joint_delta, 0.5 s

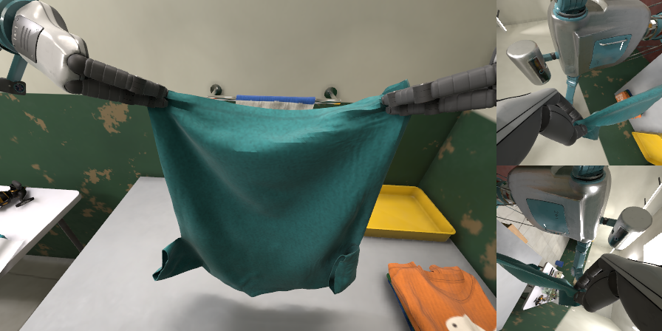R joints 137 60 -107 100 -9 68 50, 413 -143 532, 46 73 -51, -83 55 5, 0, tips 8 44 121, 17 51 124, 4 57 125. L joints 87 53 -38 101 -40 81 78, 411 156 531, 47 -72 -51, 82 57 -5, 0, tips 14 -43 122, 17 -56 126, 4 -53 123. Torso joints 331. Base. Head 6 36. Camera 147 9 623, 81 8 -58, 10 -99 0

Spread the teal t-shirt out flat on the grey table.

Rt509519491i502486493m501492496 L499500500501500499500500t504480491i503520492m501505497 B500500500 E500500
